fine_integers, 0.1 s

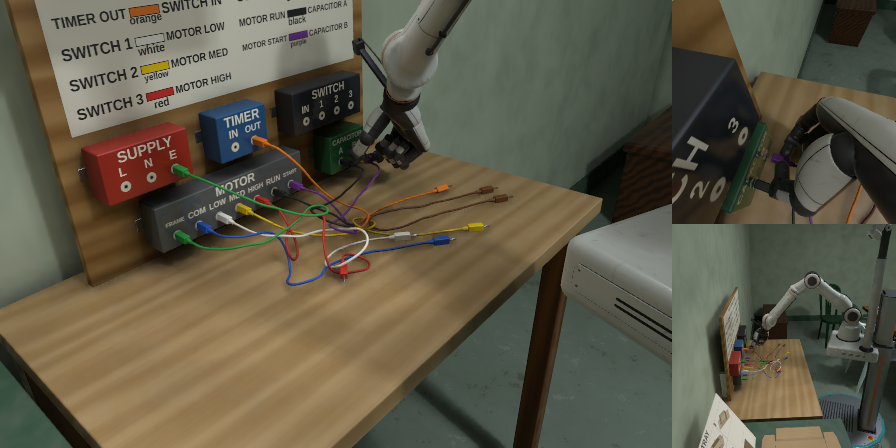R 773 113 43, 36 45 -82, 34 -88 -33, 0, tips 26 51 154, 27 79 156, 9 64 89, -15 61 80, -32 59 72. Base. Camera -189 637 497, 79 -37 -48, -44 -90 -4
77272,11311,4311,-26297,-3627,-6133,0,2594,5110,15410,2680,7899,15629,943,6407,8901,-1465,6087,7958,-3200,5907,7202,0,0,0

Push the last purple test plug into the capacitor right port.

77472,11455,4509,-26303,-3627,-6132,0,2695,5900,15093,2802,7092,15209,945,6404,8912,-1481,6094,7953,-3141,5904,7211,-1,12,2
